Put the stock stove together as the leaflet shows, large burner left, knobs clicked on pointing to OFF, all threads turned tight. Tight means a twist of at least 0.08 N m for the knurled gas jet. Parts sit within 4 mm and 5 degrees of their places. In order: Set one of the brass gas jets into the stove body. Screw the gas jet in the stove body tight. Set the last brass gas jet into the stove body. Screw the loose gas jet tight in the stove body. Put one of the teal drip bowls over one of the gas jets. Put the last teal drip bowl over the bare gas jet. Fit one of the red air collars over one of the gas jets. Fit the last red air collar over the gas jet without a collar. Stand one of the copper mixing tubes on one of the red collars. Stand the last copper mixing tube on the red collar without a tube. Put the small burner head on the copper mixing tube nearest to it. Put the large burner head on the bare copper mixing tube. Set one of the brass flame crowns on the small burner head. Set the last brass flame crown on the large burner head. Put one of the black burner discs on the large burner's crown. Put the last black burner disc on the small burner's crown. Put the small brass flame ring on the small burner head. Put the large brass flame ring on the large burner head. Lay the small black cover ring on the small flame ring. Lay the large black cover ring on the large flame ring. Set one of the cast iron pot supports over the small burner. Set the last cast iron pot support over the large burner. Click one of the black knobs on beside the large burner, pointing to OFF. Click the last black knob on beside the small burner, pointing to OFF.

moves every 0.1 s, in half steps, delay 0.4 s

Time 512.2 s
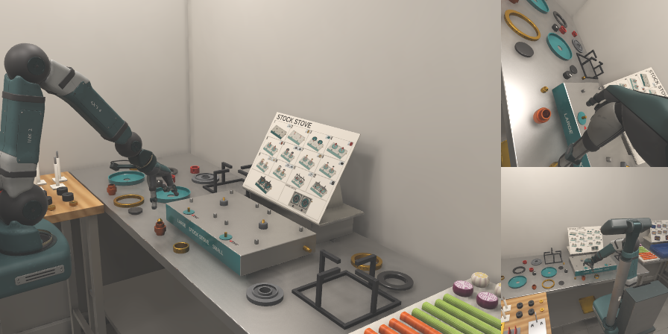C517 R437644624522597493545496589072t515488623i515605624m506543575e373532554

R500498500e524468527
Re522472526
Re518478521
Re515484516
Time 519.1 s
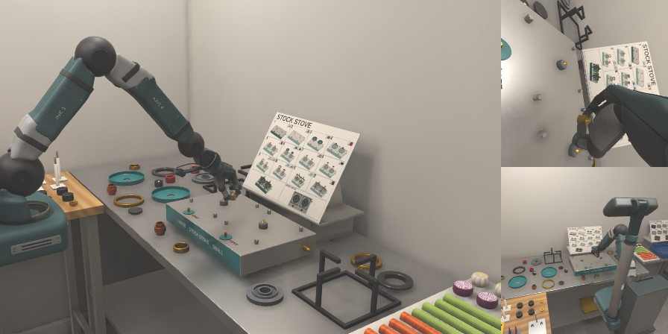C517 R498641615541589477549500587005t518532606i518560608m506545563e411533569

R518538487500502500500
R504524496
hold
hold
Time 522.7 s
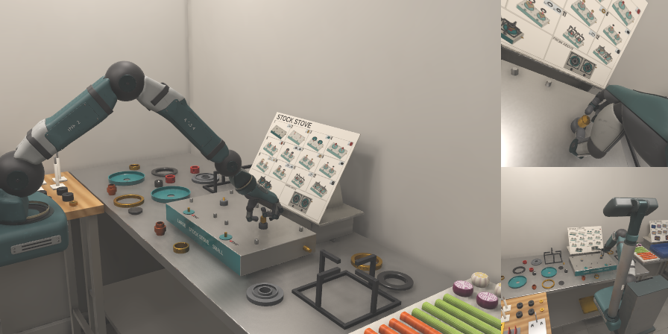C517 R514655605498599514598500517018t517524606i517570608m506543572e425545566

R500496500477478525500
R501494501467462535500
R504494504460444539500
R504496504460428542500
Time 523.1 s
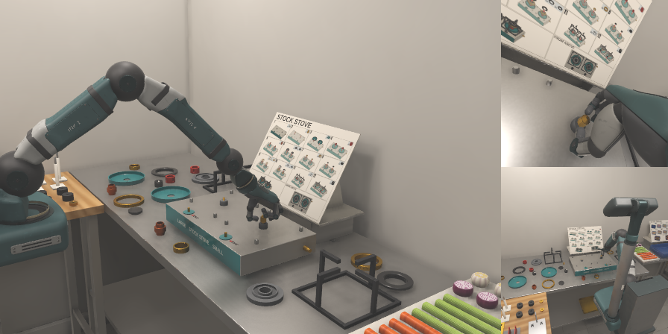C517 R514654605492599509598506520017t517524607i517569608m506543574e426546566

R504496504464414538500
R503496506474406534500
R499498504484416524500
R497500503491430514500
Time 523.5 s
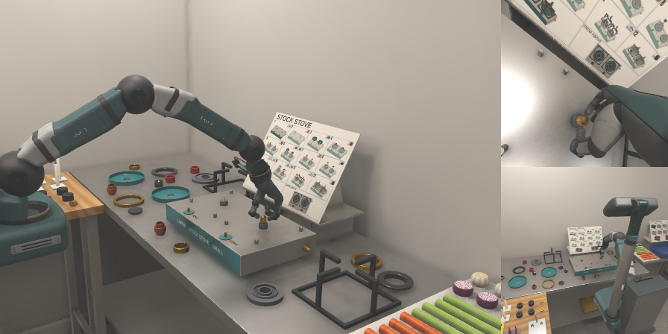C517 R514653604469591473577541549017t517525607i517569608m506543574e434559571

R496500501497422506500
R496500501499408501500
R494500503500402500500
R496500501500400500500
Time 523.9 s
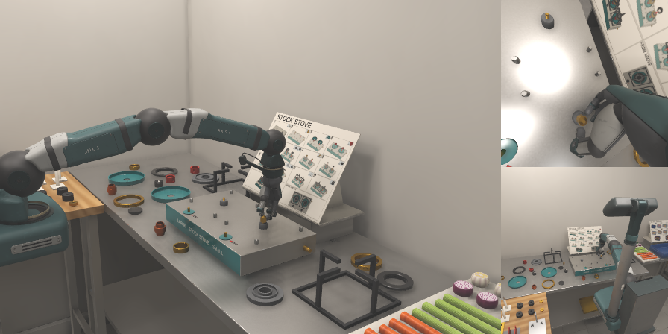C517 R514652604481580444527560576017t517525607i517569608m506543574e439578576

R494500500500400500500
R496498499500402500500
R496498499500400500500
R496500499499400501500
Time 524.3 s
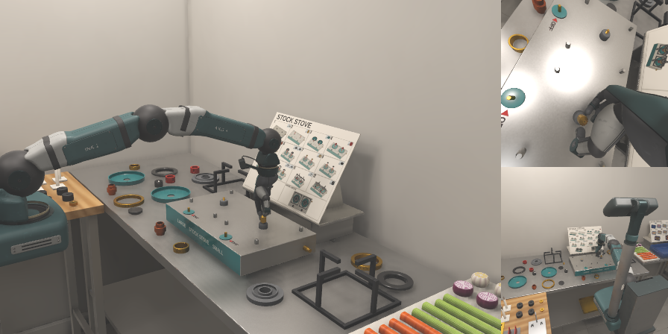C517 R515652604523580444470560574017t517525607i517569608m506543574e437572577

R496500499499400501500
R497500497500402500500
R499500496500416500500
R499500496500436500500
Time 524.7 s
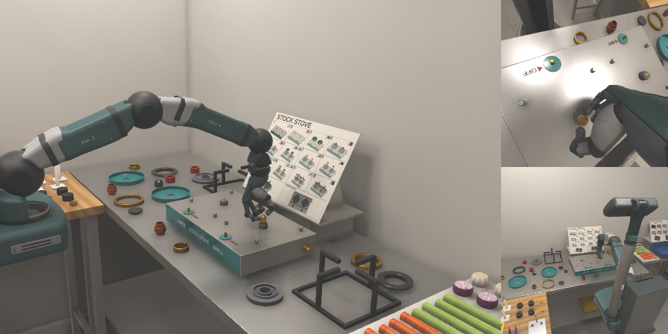C517 R515652605555580475427560533017t517525607i517569608m506543574e433563576

R499500499500464500500t500502499i500497499m500500499
R500502500t500500499i500499500m500501500
R500506500t500502499i500498499m500500499
R500506500t501504500i500496500m500500501
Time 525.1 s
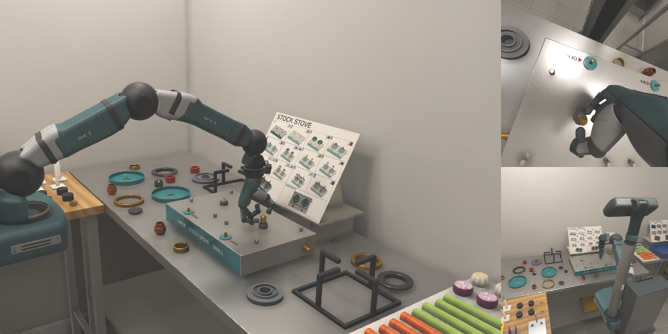C517 R515652606559580512422560484017t517525607i517569608m506543574e431558574

R500504500
Ri501496501
Rt500503500
Rt500502500i500501500
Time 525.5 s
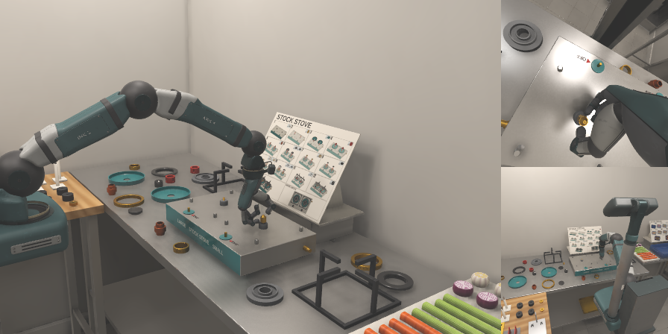C517 R515653606558580515423560480014t517526606i517567607m506543574e432558574

Rt500502500
Rt500498500i500499500
Rt500500499i500496499m500500498
Rt500501499i500495499m500500497
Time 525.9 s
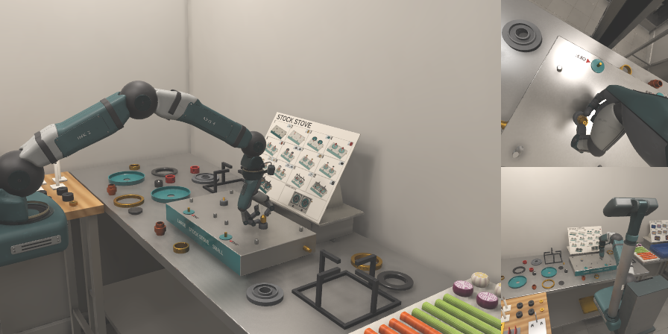C517 R515653606558580515423560480008t517531606i518565608m506543575e432558574

Rm500500497
Rm500500497
Rm500500497
Rm500500497
Rt501502499m500500497
Rm500500499
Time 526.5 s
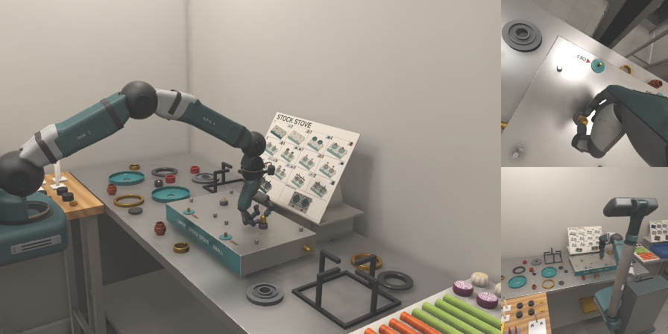C517 R515653606558580515423560480008t517530606i518564608m506543572e432558574

R504500501500504500500
R504500501500528500500i501495498
R506500503500556500500t500503499
R506500503500584500500
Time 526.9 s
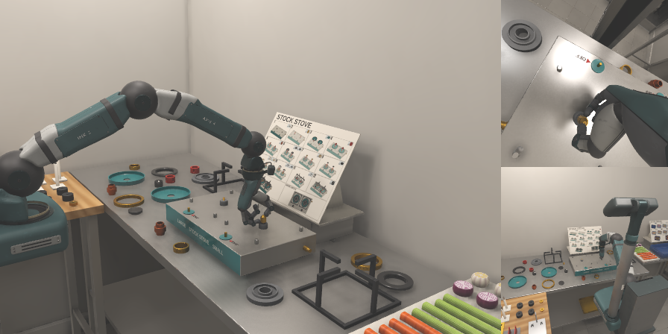C517 R515653606558580515423560480008t517531606i518564608m506543568e432558574

R507500504500602500500i501494498m500500499
R507500504501610499500
R508500503501612499500
R508500500500612500500
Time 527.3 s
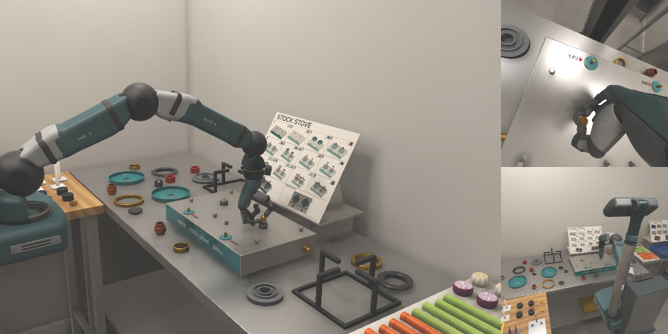C517 R515653606560580497420560503008t517531606i518564608m506543568e433561576

R510500499500612500500
R509500497501612499500
R507500496501612499500
R506500494500612500500
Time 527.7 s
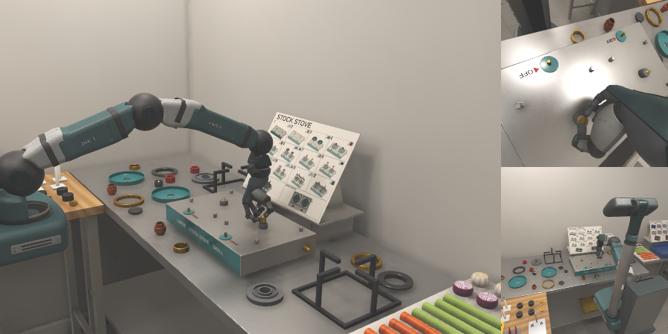C517 R515653605539580454448560561008t517531606i518564608m506543567e436570577

R504500493500612500500
R504500493500612500500t501502499i501496499
R503500492500612500500
R500500492500612500500
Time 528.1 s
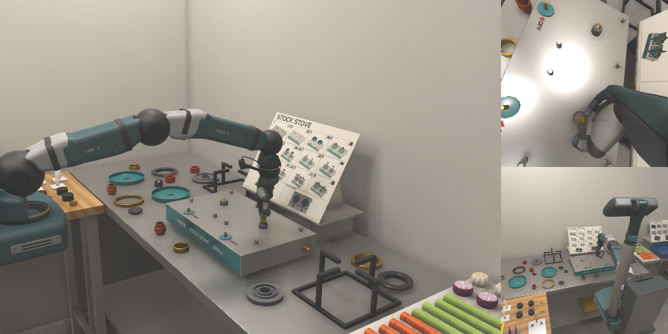C517 R514653604492580440510560579008t517531606i518563608m506543567e440580576

R499500493500612500500m500500501
R497502491500612500500
R496502493500610500500
R494502494500610500500
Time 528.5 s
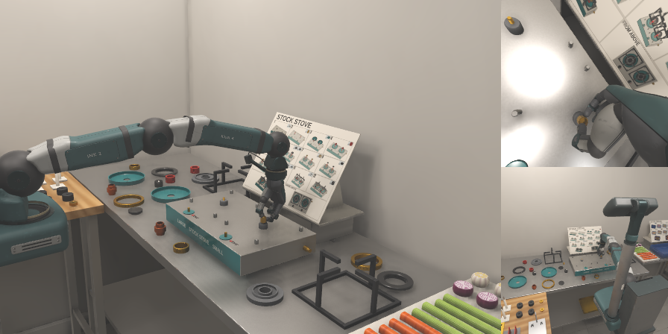C517 R514653604450580466566560545008t517531606i518563608m506543567e441580573

R494500497500612500500
R493500499500612500500
R493502499500612500500
R493502501500612500500
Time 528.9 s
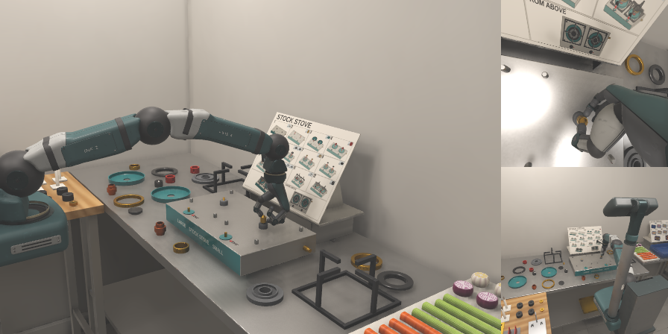C517 R513653605441580514578560482008t518531606i518563608m506543568e439570570

R494502503500612500500
R494502506500610500500
R494502506499610501500
R496502507500610503500
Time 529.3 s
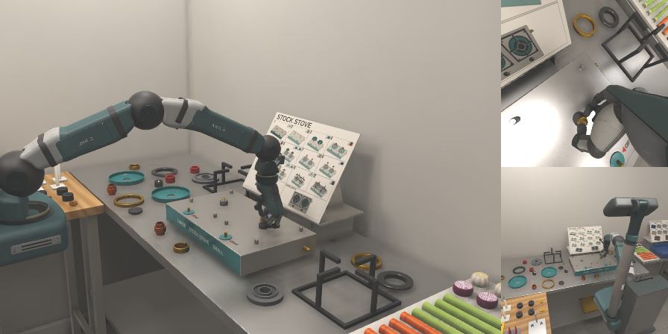C517 R513653606472580553538560430008t517531606i518563608m506543568e435561569

R497502508500608500500
R500502508500592500500
R501500507500572500500i500497499m500500501
R503500506500540500500t500501500i500499500m500500501
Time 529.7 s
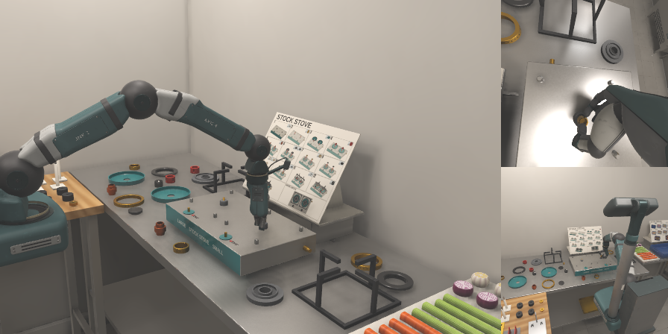C517 R514653606520580557473560425008t517531606i518563608m506543568e432556570

R504496504t500499500i500501500m500500499
R503494503500502500500t500496500i500503500m500500499
R503492503500496500500t500495501i500504500
R501494501500472500500t500496500
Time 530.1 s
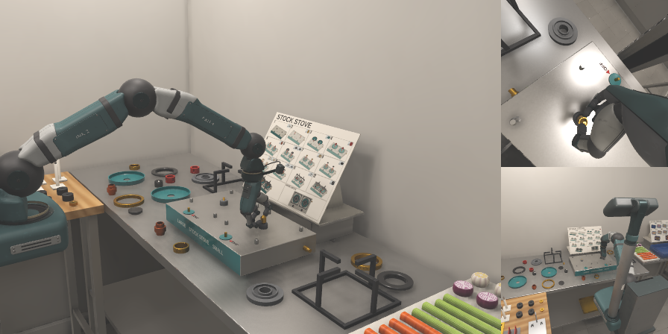C517 R514653606550580534434560455008t517531606i518563608m506543569e431556572

R500498497500442500500
R503500494500416500500m500500502
R503500494500398500500i499500500m500500504
R503500497500392500500m500500505
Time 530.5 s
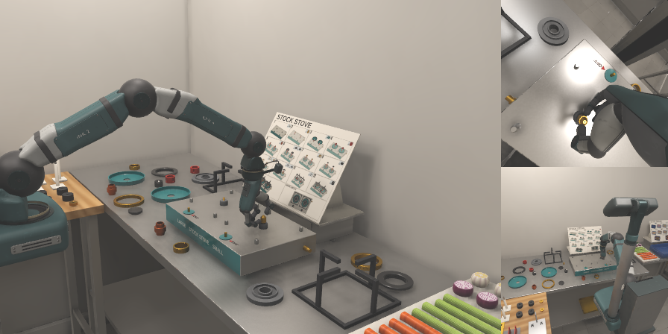C517 R515652607549580535435560454013t517527606i518567608m506543568e431556572

R503500497500390500500
R506500497500390500500m500500502
R504500499500390500500m500500501
R506500500500390500500
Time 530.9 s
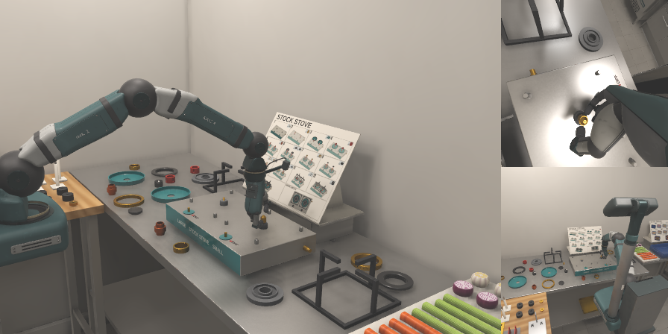C517 R514652607517580558477560423015t517526606i518568608m506543571e433557570

R504500501500388500500m500500501
R504500501501388499500
R506500503501390499500
R504500504500390500500
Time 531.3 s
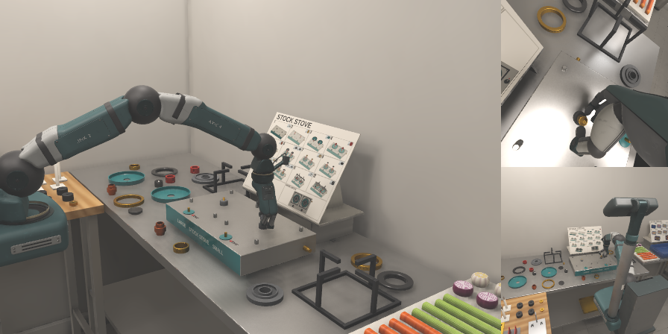C517 R513652606468580551541560432015t517526606i517568608m506543574e436563569

R501500504500390500500
R500500506500388500500
R500500506500388500500
R499500504500390500500
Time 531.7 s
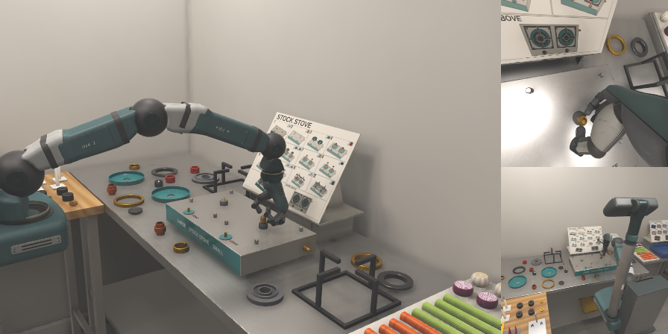C517 R513652605441580511579560485015t517526606i517568608m506543574e440573571

R499500504500390500500
R496500504500390500500
R496500504500390500500
R496500501500390500500
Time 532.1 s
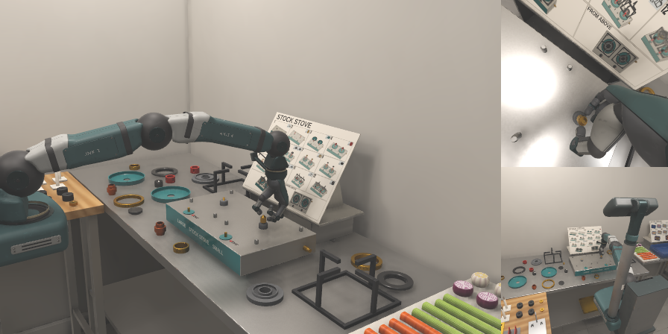C517 R514652604453580463563560549015t517526606i517568608m506543574e441580574

R496500501500390500500
R496500501500390500500
R494498500500390500500
R494498497499390501500
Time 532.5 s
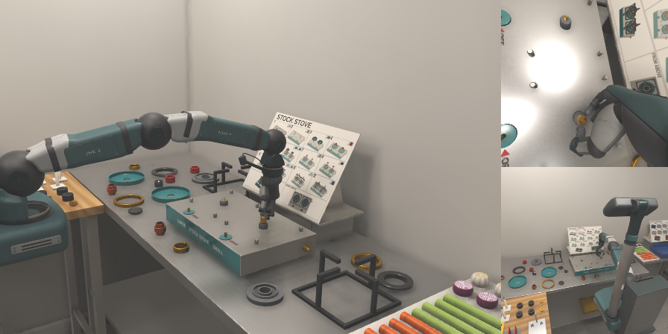C517 R515652604496580440506560580015t517526606i517568608m506543574e438576577

R494500497499390501500
R496500499500390500500
R497500497500392500500
R497500497500408500500
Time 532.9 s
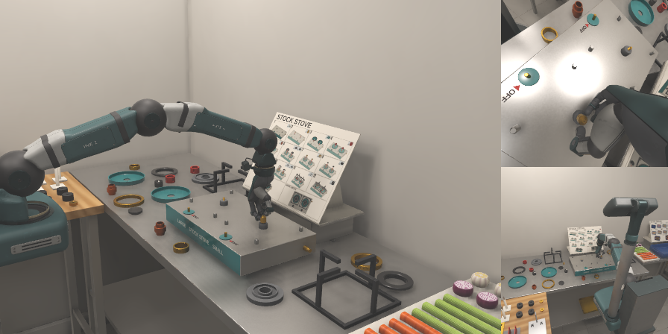C517 R515652605542580457445560558015t517526606i517568608m506543574e435566577

R499500496500430500500t500505501i500495500
R500504497500460500500
R500508500i501495500
R501508501t500502500i500500499
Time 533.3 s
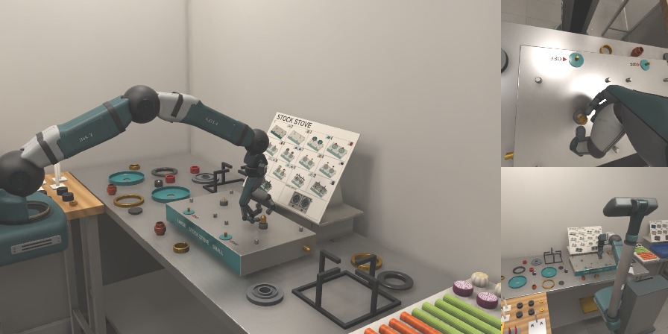C517 R515652606560580500420560500015t517526606i517568608m506543574e432559575

Ri500501500
Rt500502499
Rt501503500
R501500499500500500500
